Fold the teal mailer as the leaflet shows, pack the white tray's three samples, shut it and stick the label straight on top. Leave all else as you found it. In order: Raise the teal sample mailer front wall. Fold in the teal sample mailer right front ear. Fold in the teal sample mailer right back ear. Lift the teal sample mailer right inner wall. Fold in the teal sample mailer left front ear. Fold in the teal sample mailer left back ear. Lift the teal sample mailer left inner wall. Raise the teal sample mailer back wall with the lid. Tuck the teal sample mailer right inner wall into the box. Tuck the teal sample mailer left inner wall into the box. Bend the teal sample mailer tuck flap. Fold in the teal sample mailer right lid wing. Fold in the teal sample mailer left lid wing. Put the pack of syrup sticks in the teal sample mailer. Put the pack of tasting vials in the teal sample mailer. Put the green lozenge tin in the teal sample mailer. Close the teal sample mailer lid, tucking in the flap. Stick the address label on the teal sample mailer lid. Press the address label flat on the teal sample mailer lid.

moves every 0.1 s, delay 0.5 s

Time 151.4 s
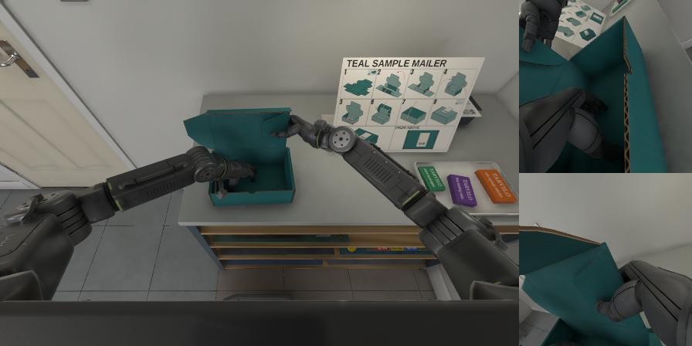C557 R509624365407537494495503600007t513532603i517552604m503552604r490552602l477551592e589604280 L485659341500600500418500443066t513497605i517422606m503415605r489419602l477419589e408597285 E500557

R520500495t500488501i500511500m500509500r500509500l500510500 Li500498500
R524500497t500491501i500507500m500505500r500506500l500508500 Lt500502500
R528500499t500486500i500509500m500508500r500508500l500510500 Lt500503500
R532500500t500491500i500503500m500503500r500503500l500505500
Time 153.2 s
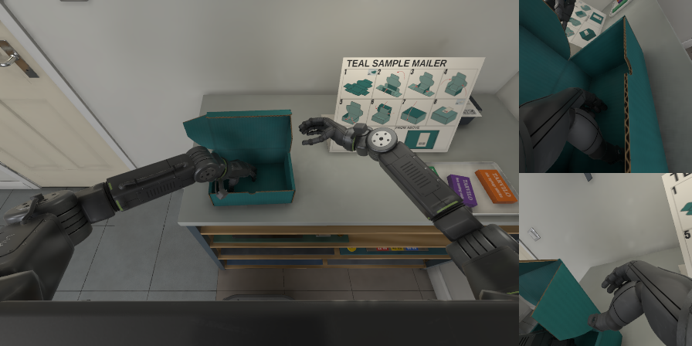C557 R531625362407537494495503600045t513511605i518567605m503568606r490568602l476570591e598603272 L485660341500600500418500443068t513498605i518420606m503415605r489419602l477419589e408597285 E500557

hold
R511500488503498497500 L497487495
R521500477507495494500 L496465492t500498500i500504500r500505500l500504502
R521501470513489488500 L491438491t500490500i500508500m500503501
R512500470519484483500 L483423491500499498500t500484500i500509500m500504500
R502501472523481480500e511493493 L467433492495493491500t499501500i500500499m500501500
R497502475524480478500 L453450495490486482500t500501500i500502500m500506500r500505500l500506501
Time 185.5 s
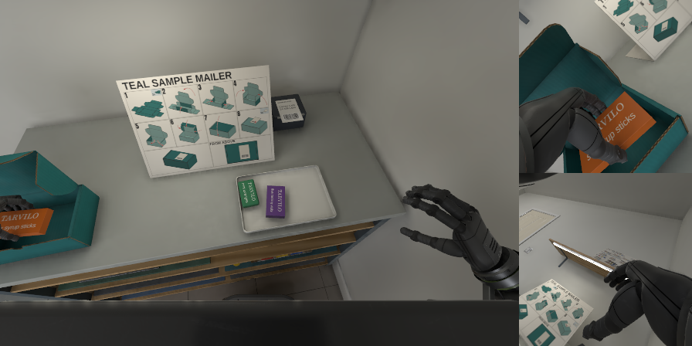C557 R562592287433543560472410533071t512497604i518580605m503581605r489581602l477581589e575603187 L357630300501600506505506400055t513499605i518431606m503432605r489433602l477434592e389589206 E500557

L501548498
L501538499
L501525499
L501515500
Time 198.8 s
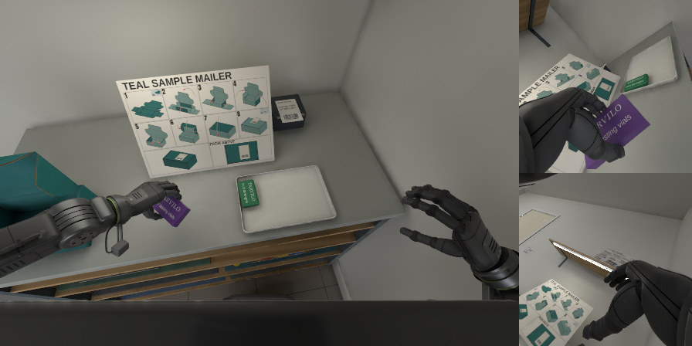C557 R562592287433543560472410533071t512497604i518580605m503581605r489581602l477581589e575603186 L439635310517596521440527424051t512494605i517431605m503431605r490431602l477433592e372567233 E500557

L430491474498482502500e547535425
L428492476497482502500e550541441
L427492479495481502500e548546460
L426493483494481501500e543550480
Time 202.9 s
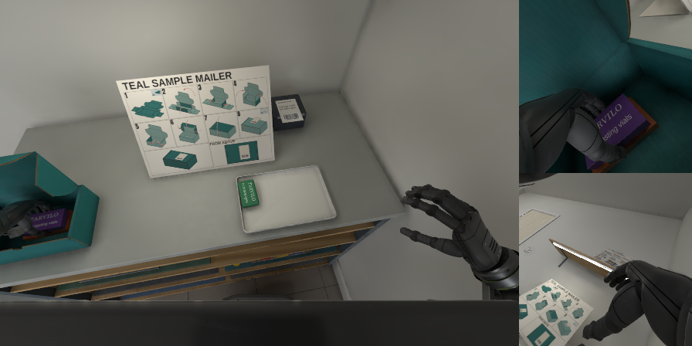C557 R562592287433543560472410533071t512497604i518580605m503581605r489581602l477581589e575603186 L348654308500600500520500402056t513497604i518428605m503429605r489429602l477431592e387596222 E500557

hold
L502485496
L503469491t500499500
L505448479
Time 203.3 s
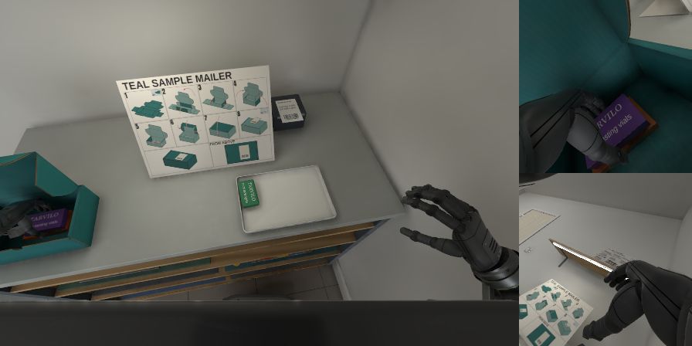C557 R562592287433543560472410533071t512497604i518580605m503581605r489581602l477581589e575603186 L348654308500600500520500402067t513501604i518421605m503421605r489421602l477421590e387596222 E500557

L509437470500501500500t500502500i500498500m500497500r500497500l500498499
L517444470500509500500t499503500i500497500m500496500r500496500l500497499
L528461475499518500500i500497500
L544479480499526499500
L559491482499529499500
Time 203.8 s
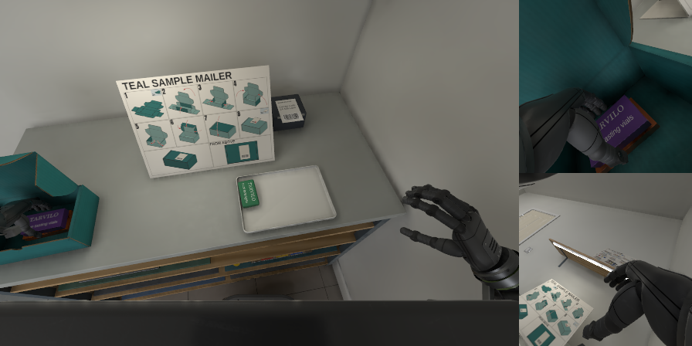C557 R562592287433543560472410533071t512497604i518580605m503581605r489581602l477581589e575603186 L349649306500600500520500402067t513501604i518421605m503421605r489421602l477420590e386594217 E500557

L570497484500529499500
L576500486500529499500
L578501491500528499500e508498485
L579501496499527499500
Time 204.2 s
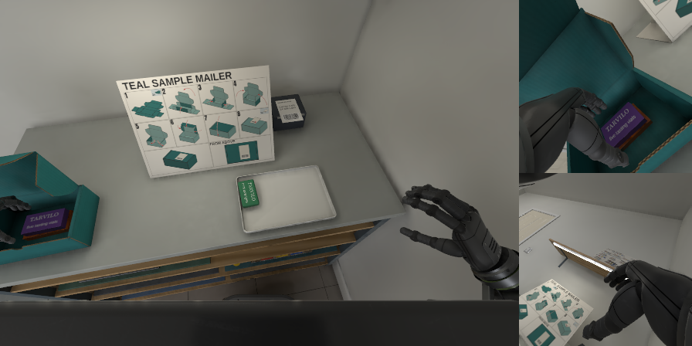C557 R562592287433543560472410533071t512497604i518580605m503581605r489581602l477581589e575603187 L354632298499600500510500400074t512504604i518418605m503417605r489417602l477417588e388589208 E500557

L579501503499526499500
L578500508500526498500
L577499515500526498500
L576498520500525498500
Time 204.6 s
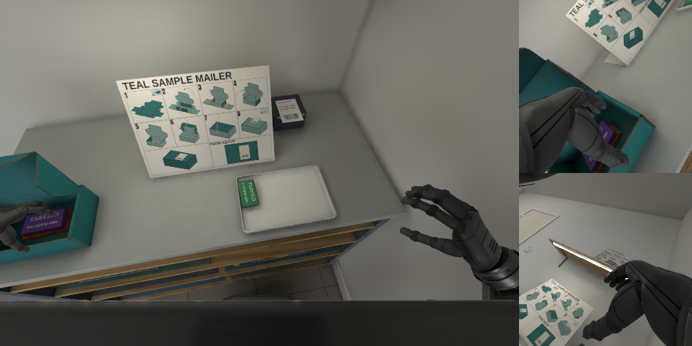C557 R562592287433543560472410533071t512497604i518580605m503581605r489581602l477581589e575603187 L376631293499600500478500402074t512504604i518417605m503417605r489417602l477417588e392589200 E500557

L575498525500523499500
L574498528500522499500
L572499530500521499500
L570499532500520499500e490509575
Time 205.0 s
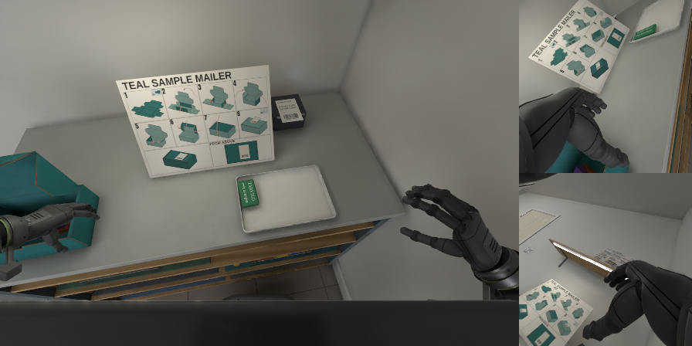C557 R562592287433543560472410533071t512497604i518580605m503581605r489581602l477581589e575603187 L401631294499600499451499413074t512504604i518417605m503417605r489417602l477417588e390589202 E500557

L568500534500518499500e506524574
L568501536500518499500
L569502537501517499500e529533575
L570503538501517499500e532524576
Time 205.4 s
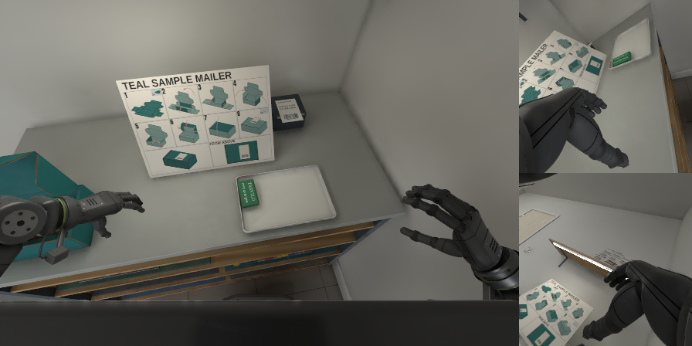C557 R562592287433543560472410533071t512497604i518580605m503581605r489581602l477581589e575603187 L422631300499600499432499426074t512504604i518417605m503417605r489417602l477417588e384589214 E500557

L570505538501516499500e535516575
L569507538501516500500e540511571
L568510538501515500500e543506567
L566513536501515500500e548505560
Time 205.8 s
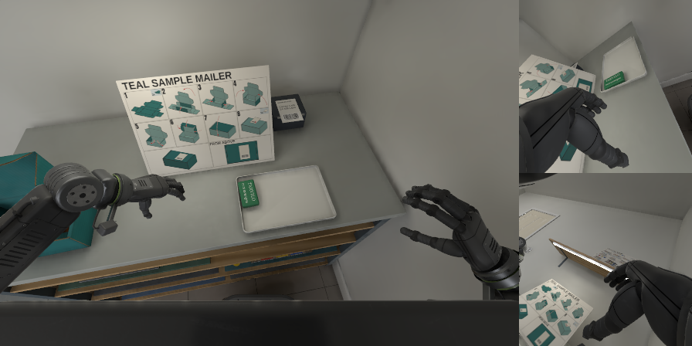C557 R562592287433544560472410533071t512497604i518580605m503581605r489581602l477581589e575603186 L444631311500600498419499442074t512504604i518417605m503417605r489417602l477417588e384595238 E500557

L560518531501514500500
L550521525501513500500
L534517516501509499500
hold
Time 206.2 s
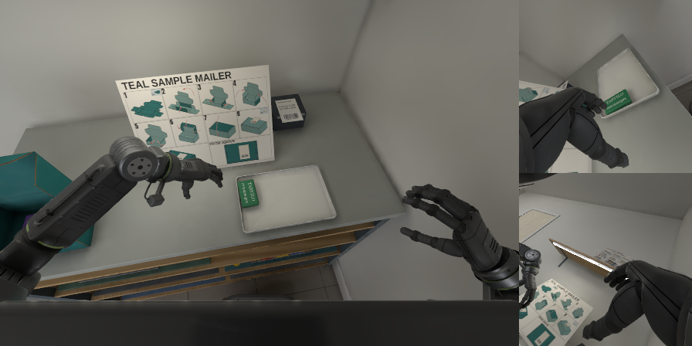C557 R562592287433544560472410533071t512497604i518580605m503581605r489581602l477581589e575603186 L468633324500600499409499459074t512504604i518417605m503417605r489417602l477417588e398602267 E500557

hold
L501500500501501500500
hold
hold
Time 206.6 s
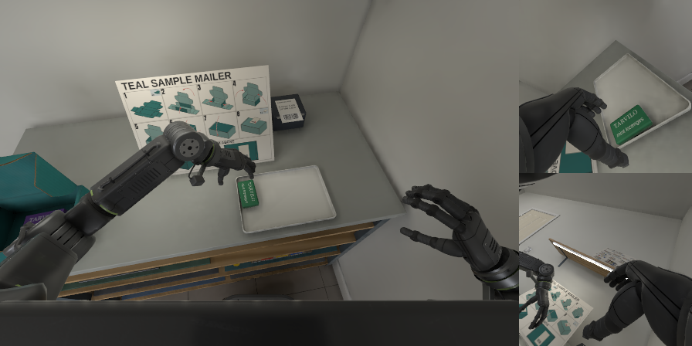C557 R562592287433543560472410534071t512497604i518580605m503581605r489581602l477581589e575603186 L486639334499600499403499474074t512504604i518417605m503417605r489417602l477417588e412604280 E500557

L502515494t500498500i500501500m500501500r500504500l500503501
L504530489500501500500t500493501i500503500m500502500
L503539488t500497500i500502500m500503500r500501500l500501500
L500537491t500496500m500502500r500501500l500500501
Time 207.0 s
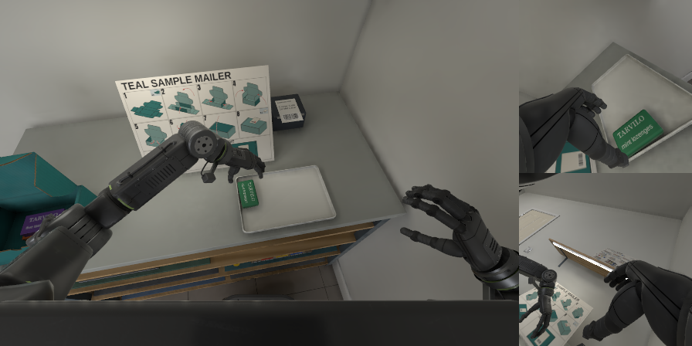C557 R562592287433543560472410533071t512497604i518580605m503581605r489581602l477581589e575603186 L489641336500600499403500477074t512504604i518417605m503417605r489417602l477417588e414605281 E500557

L499528495t500492500i500504500m500503500
L500518498t500501500i500501500m500501500l500502501
L504510500l500501500
L509504501i500499500
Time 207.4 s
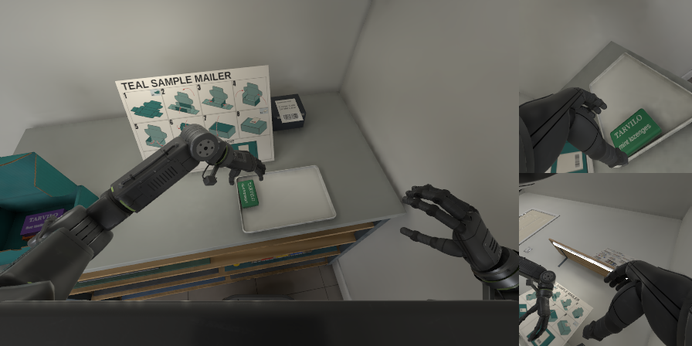C557 R562592287433543560472410533071t512497604i518580605m503581605r489581602l477581589e575603186 L490646334500600499403500477068t512500605i518419605m503418605r489420602l477420589e415607279 E500557

L514501502
L516499503l499497499
L512499502
L507500501
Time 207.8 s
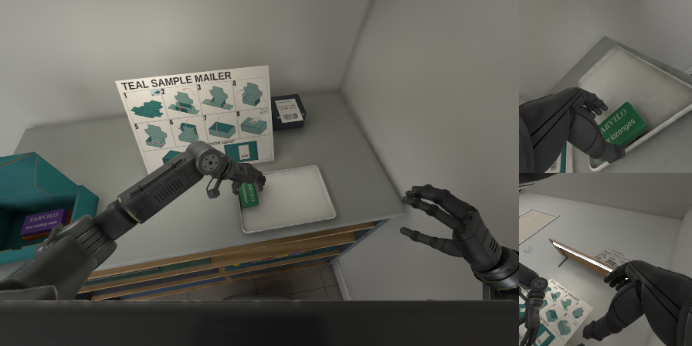C557 R562592287433543560472410533071t512497604i518580605m503581605r489581602l477581589e575603186 L490655333500600499402500478063t512497605i518422605m503421605r489420602l477421590e416609277 E500557

L501503500
L499505499
L498506499
L499505499
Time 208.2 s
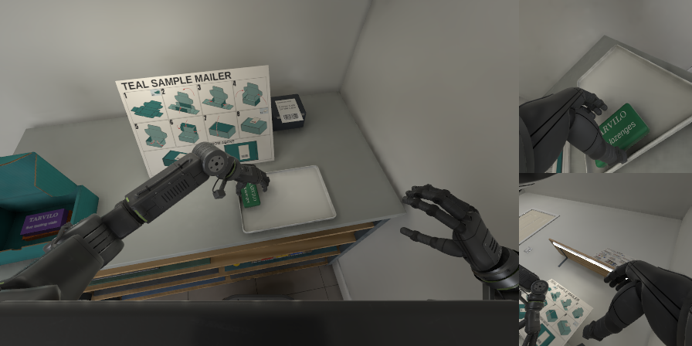C557 R562592287433543560472410533071t512497604i518580605m503581605r489581602l477581589e575603186 L494656334500600499402500478066t512500605i518421605m503421605r489421602l477423591e419609278 E500557

hold
hold
hold
Lt500498500i500502500m500503500r500502500l500502501
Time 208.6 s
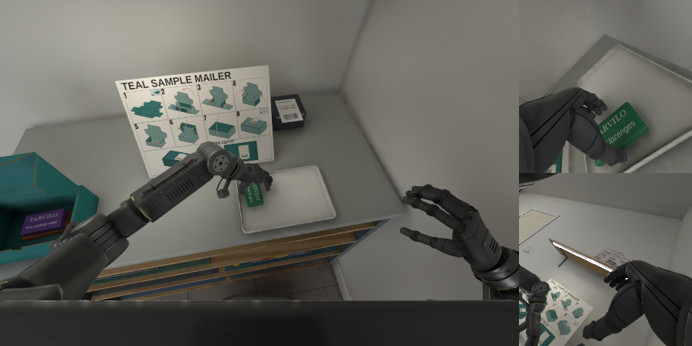C557 R562592287433543560472410533071t512497604i518580605m503581605r489581602l477581589e575603186 L495657334500600499403500478067t512500605i518421605m503421605r489421602l477420590e421610279 E500557

Lt500495500i500504500m500505500r500504500l500504502
Li500504500m500505500r500504500l500504502
Lt500495500i500504500m500505500r500505500l500504501
Lt500496500i500504500m500505500r500505500l500505501
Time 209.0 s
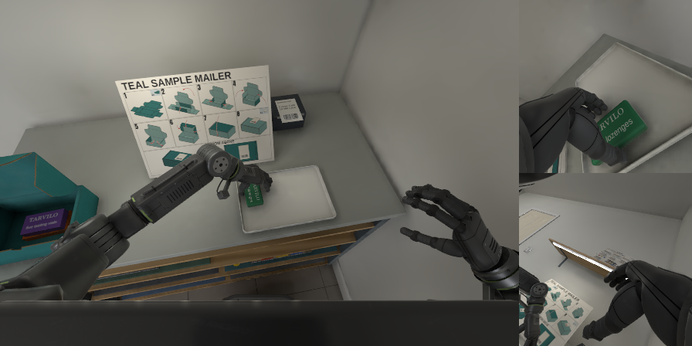C557 R562592287433543560472410533071t512497604i518580605m503581605r489581602l477581589e575603186 L495658334500600499403500478066t512500605i518421605m503421605r489421602l477420590e421610279 E500557

Lt500496500i500505500m500505500r500505500l500504500
Lt500496500i500504500m500505500r500505500l500501499
Lt500496500i500505500m500505500r500505500l499499499
Lt500501500i500505500m500499500r500505500l499498498
Lt500499500i501500500m501500500r500500499
